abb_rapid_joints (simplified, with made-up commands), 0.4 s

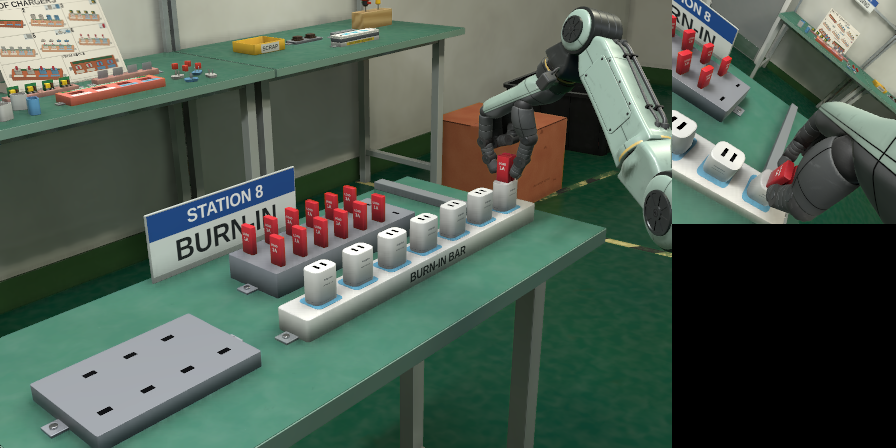R joints 54 4 123 20 -94 -26, 417 -317 111, 2 1 -100, 93 -36 1, 12, tips 20 34 148, 21 77 150, 9 54 76, -13 51 68. Torso joints 677. Camera 119 976 540, 40 -84 -38, -91 -42 -3
MoveAbsJ [54.0,3.7,122.7,20.0,-93.5,-25.7], v10, fine, tool0;
g_MoveTo 12.1;
Set_thumb [19.6,34.1,148.4];
Set_index [20.8,76.7,150.2];
Set_middle [8.6,53.9,76.1];
Set_ring [-13.4,51.4,67.5];
Set_torso [676.6];

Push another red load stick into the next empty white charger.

MoveAbsJ [54.0,5.2,124.5,20.1,-96.6,-24.6], v50, fine, tool0;
g_MoveTo 17.8;
Set_thumb [19.5,30.1,148.4];
Set_index [19.8,82.2,150.1];
Set_middle [8.5,51.1,85.7];
Set_ring [-13.3,49.2,77.5];
